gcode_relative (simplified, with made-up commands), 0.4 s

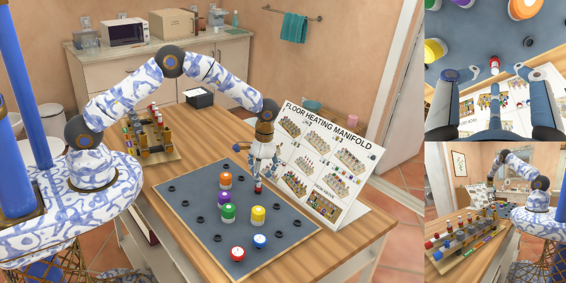R 561 -246 93, 1 2 -100, 83 55 2, 41, tips 0 -29 146, 25 14 147, -25 14 147. Base. Camera -97 -944 801, 47 71 -52, 84 -54 1

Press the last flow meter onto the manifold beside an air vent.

G91 G1 X0.3 Y0.0 Z-41.0
